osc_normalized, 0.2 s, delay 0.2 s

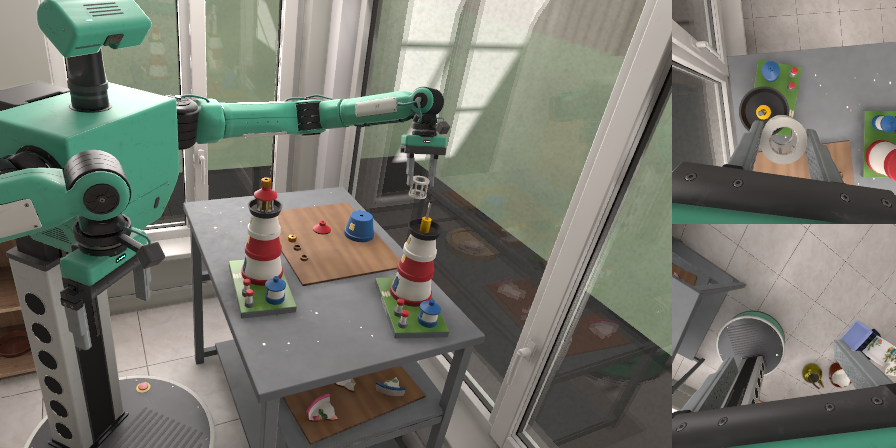R 413 -358 427, 0 0 -100, 0 -100 0, 110. L 683 468 383, 17 -30 -94, -87 -50 0, 47. Base. Camera 874 -805 945, -27 83 -50, 93 36 11

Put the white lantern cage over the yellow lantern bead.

[0.000, 0.000, 0.000, 0.000, 0.000, 0.000, -1.00, 0.096, -0.003, -0.009, 0.000, 0.000, 0.000, 0.25, 0.000, 0.000, 0.000]
